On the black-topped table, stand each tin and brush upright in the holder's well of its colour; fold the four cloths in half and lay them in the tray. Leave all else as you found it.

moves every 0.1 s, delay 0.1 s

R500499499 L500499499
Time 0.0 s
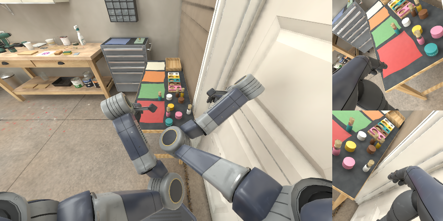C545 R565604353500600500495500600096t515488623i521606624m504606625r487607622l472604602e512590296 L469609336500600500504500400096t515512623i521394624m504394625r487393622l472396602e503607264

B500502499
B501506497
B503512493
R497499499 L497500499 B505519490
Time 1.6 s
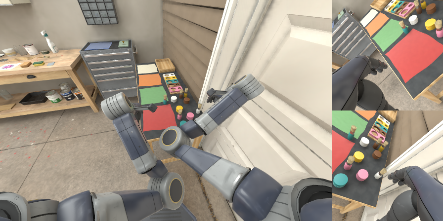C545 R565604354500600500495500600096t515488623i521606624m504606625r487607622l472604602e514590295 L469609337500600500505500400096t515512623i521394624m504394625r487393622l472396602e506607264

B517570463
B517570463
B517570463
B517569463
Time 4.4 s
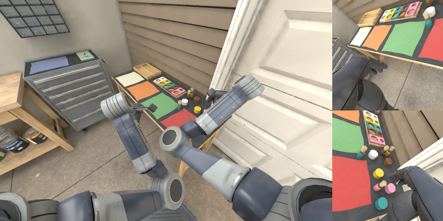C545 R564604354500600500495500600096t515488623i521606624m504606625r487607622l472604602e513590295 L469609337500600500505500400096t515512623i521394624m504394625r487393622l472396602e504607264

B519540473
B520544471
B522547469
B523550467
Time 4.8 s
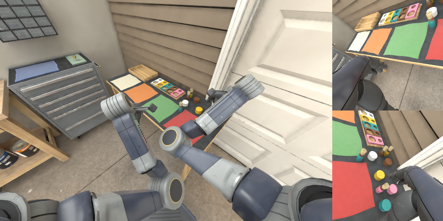C545 R564604354500600500495500600096t515488623i521606624m504606625r487607622l472604602e513590295 L469609337500600500505500400096t515512623i521394624m504394625r487393622l472396602e505607264

B525553465
B526556463
B528558461
B529560460
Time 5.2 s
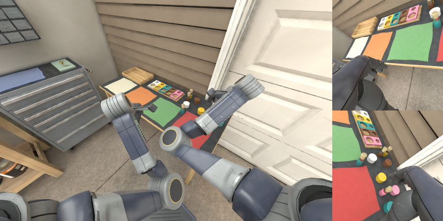C545 R565604354500600500495500600096t515488623i521606624m504606625r487607622l472604602e514590295 L469609337500600500505500400096t515512623i521394624m504394625r487393622l472396602e506607263

B529562459
B530563457
B531564456
B531566456
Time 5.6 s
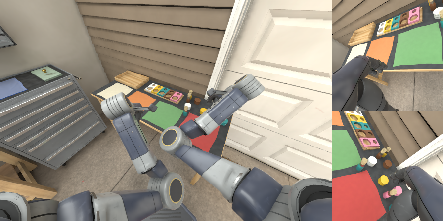C545 R565603354500600500495500600096t515488623i521606624m504606625r487607622l472604602e514590295 L469609337500600500505500400096t515512623i521394624m504394625r487393622l472396602e506607263

B532567456
B532567456
B532567456
B532566455
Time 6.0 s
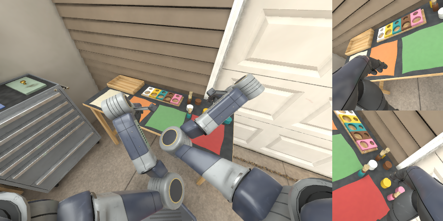C545 R565603354500600500495500600096t515488623i521606624m504606625r487607622l472604602e515590295 L469609337500600500505500400096t515512623i521394624m504394625r487393622l472396602e507607263

B532566455
B531565456
B531564457
B530563458
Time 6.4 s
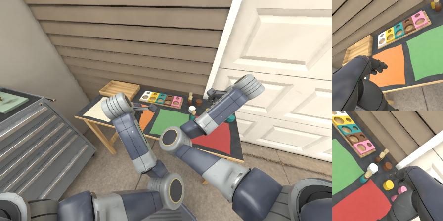C545 R565603354500600500495500600096t515488623i521606624m504606625r487607622l472604602e514590295 L469609337500600500504500400096t515512623i521394624m504394625r487393622l472396602e506607263

B529562459
B528560461
B527557462
B526554463
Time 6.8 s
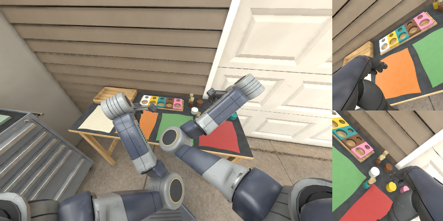C545 R565603354500600500495500600096t515488623i521606624m504606625r487607622l472604602e514590295 L470609336500600500505500400096t515512623i521394624m504394625r487393622l472396602e506607263

B525552465
B523549467
B521546470
B520543472
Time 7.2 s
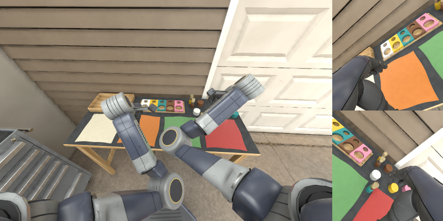C545 R565603353500600500495500600096t515488623i521606624m504606625r487607622l472604602e514590295 L470609336500600500504500400096t515512623i521394624m504394625r487393622l472396602e506607263

B518540474
B516536476
B514531479
B513527482
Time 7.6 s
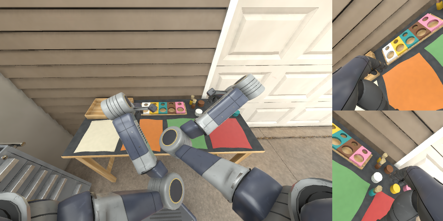C545 R565603353500600500495500600096t515488623i521606624m504606625r487607622l472604602e514590295 L470609336500600500504500400096t515512623i521394624m504394625r487393622l472396602e505607263

B511523485
B508519487
B506515490
B505511493
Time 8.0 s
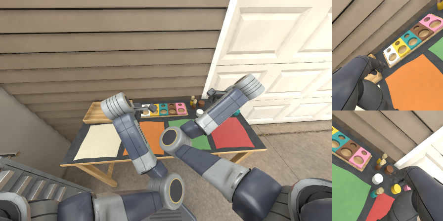C545 R565603353500600500495500600096t515488623i521606624m504606625r487607622l472604602e513590295 L470609336500600500504500400096t515512623i521394624m504394625r487393622l472396602e505607264

B503506496
hold
hold
hold
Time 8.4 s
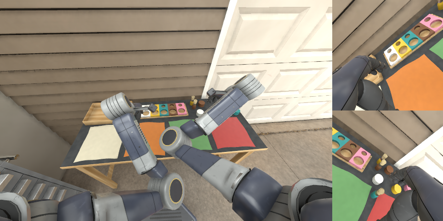C545 R565603353500600500495500600096t515488623i521606624m504606625r487607622l472604602e512590295 L470609336500600500504500400096t515512623i521394624m504394625r487393622l472396602e504607264

hold
hold
hold
B504499501
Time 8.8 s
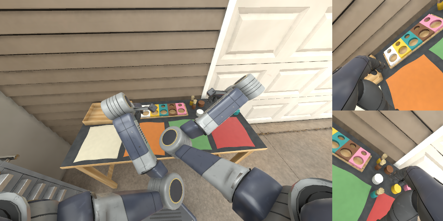C545 R565603354500600500495500600096t515488623i521606624m504606625r487607622l472604602e512590296 L469609336500600500505500400096t515512623i521394624m504394625r487393622l472396602e503607264

B514496502
B525492503
B535488505
B543486506
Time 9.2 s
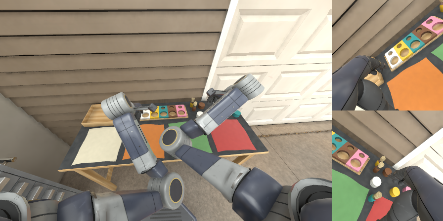C545 R565603354500600500495500600096t515488623i521606624m504606625r487607622l472604602e512590296 L470609337500600500505500400096t515512623i521394624m504394625r487393622l472396602e503607264

B548485507
B550484507
B550484507
B547486507
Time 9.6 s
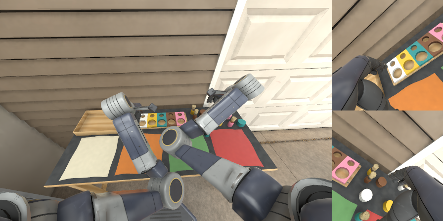C545 R565604354500600500495500600096t515488623i521606624m504606625r487607622l472604602e511590292 L469609336500600500505500400096t515512623i521394624m504394625r487393622l472396602e503607261

B541488506
B532490505
B522492504
B512496502
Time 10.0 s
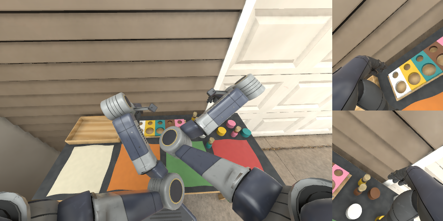C546 R565604353500600500495500600096t515488623i521606624m504606625r487607622l472604602e511590293 L469609336500600499504499400096t515512623i521394624m504394625r487393622l472396602e503607261

hold
hold
hold
hold
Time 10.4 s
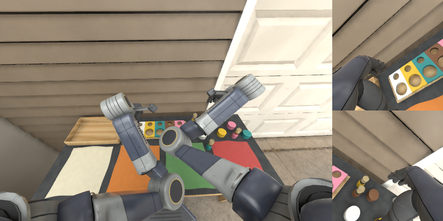C545 R565603353500600500495500600096t515488623i521606624m504606625r487607622l472604602e512590296 L469609336500600500504500400096t515512623i521394624m504394625r487393622l472396602e504607264

hold
hold
hold
hold
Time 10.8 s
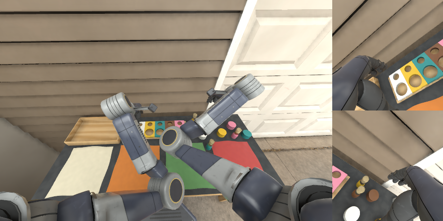C545 R565604353500600500495500600096t515488623i521606624m504606625r487607622l472604602e512590295 L469609336500600500505500400096t515512623i521394624m504394625r487393622l472396602e503607264

hold
L499499500
L498498503501501500500
L498495505503502501500
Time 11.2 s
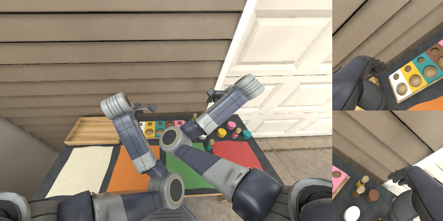C545 R565603354500600500495500600096t515488623i521606624m504606625r487607622l472604602e512590296 L469609337500600500504500400096t515512623i521394624m504394625r487393622l472396602e503607265

L497492507504502502500e494503507
L496490510505503502500e491504510
L494488513506504502500e489503513
L493486515507504503500e488503514
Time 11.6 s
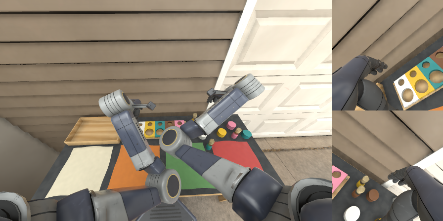C545 R565603354500600500495500600096t515488623i521606624m504606625r487607622l472604602e512590296 L468605341497600506500506400096t515512623i521394624m504394625r487393622l472396602e501607267

L492484516508505504500e486504515
L492483517509506505500e484504515
L491481518509507506500e481504517
L490481519509508507500e478505518
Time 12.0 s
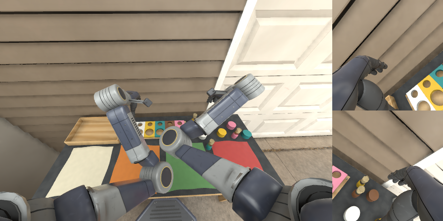C545 R565603353500600500495500600096t515488623i521606624m504606625r487607622l472604602e512590296 L464597351490597520489519402096t515512623i521394624m504394625r487393622l472396602e493609276

L489481519509508508500e475506517
L489482519510509509500e473506516
L488482519509509510500e470506516
L488485517508510510500e467506515
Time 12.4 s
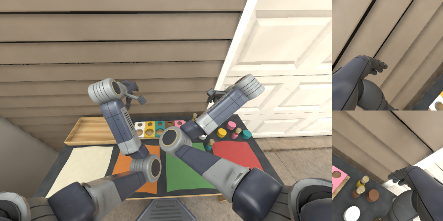C545 R565604353500600500495500600096t515488623i521606624m504606625r487607622l472604602e512590295 L459590359482593533475529407096t515512623i521394624m504394625r487393622l472396602e485611281

L488488516507511511500e465506513
L488491515506511512500e463507510
L488495514505511512500e461507507
L488501512504512512500e460507504
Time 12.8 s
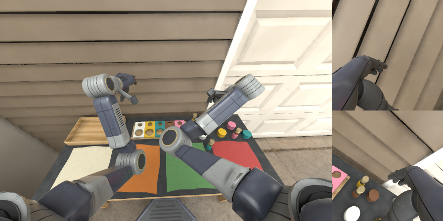C545 R565604353500600500495500600096t515488623i521606624m504606625r487607622l472604602e512590295 L453585368471584546453530417096t515512623i521394624m504394625r487393622l472396602e465614288

L487506511502512512500e459507501
L486511509500512511500e459506498
L485517506499512510500e459506494
L484522503498512509500e459506490
